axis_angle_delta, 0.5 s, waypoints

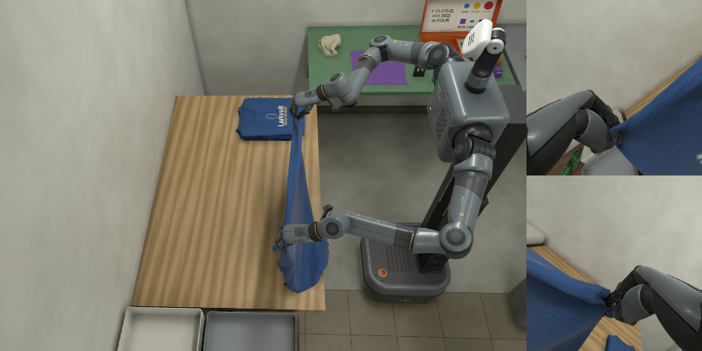R 632 -114 452, 31 1 -95, 95 2 31, 0, tips 15 39 124, 24 52 125, 6 50 126, -13 48 121. L 673 409 380, 33 0 -94, -94 -2 -33, 2, tips 14 -36 124, 24 -54 125, 6 -55 126, -13 -47 121. Base. Camera 654 1104 1758, 6 -58 -81, -100 -4 -5

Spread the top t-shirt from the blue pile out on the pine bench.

right position: 1.0 -3.1 -1.2; rotation: -0.33 -0.94 0.03 0.6; gripper: 0.1; thumb: 0.6 3.2 -1.4; index: -0.1 -1.8 -0.8; middle: 0.0 -1.0 -0.6; ring: 0.0 0.0 0.0
left position: 0.9 -2.9 -1.3; rotation: 0.29 -0.93 0.23 0.8; gripper: 0.0; thumb: 0.6 -3.1 -1.4; index: -0.1 1.8 -0.8; middle: 0.0 1.2 -0.6; ring: 0.0 0.0 0.0
base: 0.0 0.0 0.0
